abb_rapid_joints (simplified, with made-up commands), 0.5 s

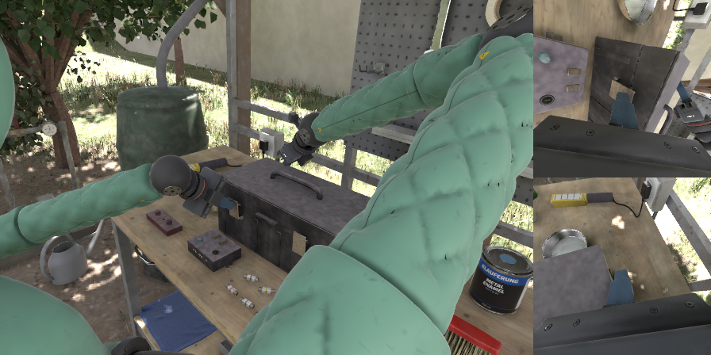R joints -49 141 31 98 -74 18 4, 941 -287 173, 60 32 -73, 62 -77 18, 0. L joints 65 25 -66 117 -139 73 -49, 743 -135 135, 57 -51 -65, 48 -43 76, 0. Torso joints 656. Camera -60 -255 602, 90 3 -43, 4 -100 2
T_ROB_R: MoveAbsJ [-49.0,140.6,31.4,97.8,-74.3,17.9,3.5], v10, fine, tool0;
T_ROB_R: g_MoveTo 0.0;
T_ROB_L: MoveAbsJ [64.9,24.6,-65.7,117.2,-138.5,73.2,-48.8], v10, fine, tool0;
T_ROB_L: g_MoveTo 0.0;
Set_torso [655.9];

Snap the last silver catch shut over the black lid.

T_ROB_R: MoveAbsJ [-48.1,140.7,31.3,100.3,-79.3,17.9,9.4], v30, fine, tool0;
T_ROB_L: MoveAbsJ [65.5,23.2,-65.8,114.8,-138.6,72.5,-49.4], v20, fine, tool0;
Set_torso [654.7];
